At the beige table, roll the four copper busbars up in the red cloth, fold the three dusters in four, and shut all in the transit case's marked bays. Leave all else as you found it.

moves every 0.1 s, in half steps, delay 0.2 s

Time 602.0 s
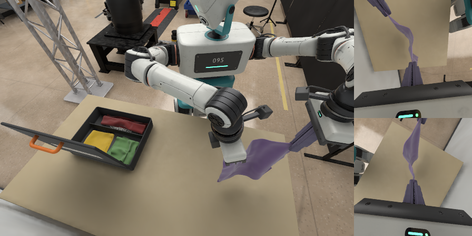C552 R536621300525597503509500400002e466568352 L584613305501600500519500598002e618565369

R498496482496500524500 L508520484500472500500
R497496483496498521500 L506518487498476499500
R499498487496498517500 L507514490498482499500
R498498492498500511500 L505510492500488500500
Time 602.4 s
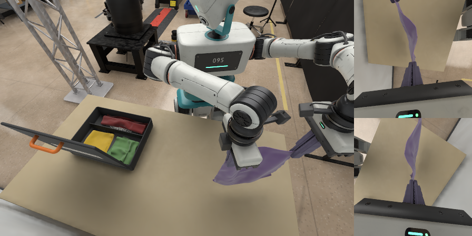C552 R535620296508600501510500400002e481567352 L586617302501600500497500600002e617567368

R499498494500500507500 L502506494499492502500
hold
R500500500 L500500500500498500500
hold
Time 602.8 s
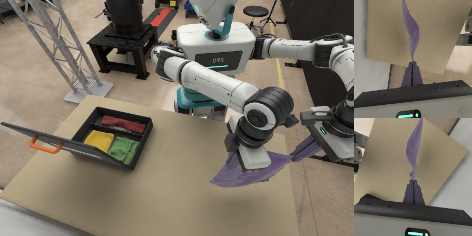C552 R535620294500600500510500401002e490569353 L586620300500600500489501599002e617569367

hold
hold
hold
hold
